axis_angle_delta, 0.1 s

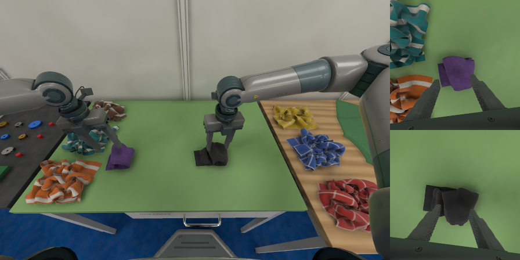R 482 -92 881, 1 2 -100, 17 -99 -2, 65. L 464 342 905, 2 -8 -100, 14 -99 8, 70. Base. Head 0 48. Camera 134 2 1370, 67 0 -75, 0 -100 0

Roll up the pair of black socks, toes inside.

right position: 0.3 -2.3 -1.1; rotation: 0.78 0.12 -0.62 8.9
left position: 0.0 0.0 0.0; rotation: 1.00 0.09 0.05 0.1
